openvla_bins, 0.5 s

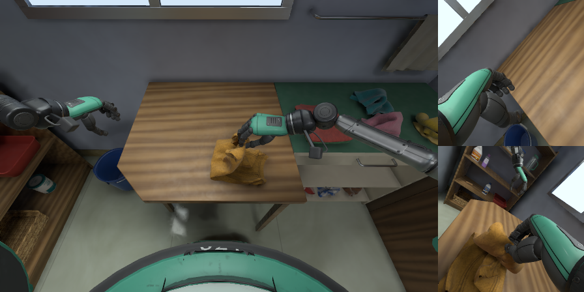R 85 -3 547, -39 48 79, -91 -36 -23, 0, tips 16 44 122, 16 61 126, 4 56 125, -13 51 121, -28 53 109. L -349 -68 559, 6 43 90, -33 86 -39, 44, tips 15 -17 124, 21 -76 125, 4 -77 126, -13 -77 122, -27 -79 110. Base. Head 0 52. Camera 1362, 0 -57 -82

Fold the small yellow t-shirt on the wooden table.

151 150 151 131 117 136 0 128 128 128 128 128 128 128 128 128 128 128 128 128 128 128 128 128 128 128 128 128 118 128 128 128 128 128 128 128 128 128 128 128 128 128 128 128 128 128 128 128 128
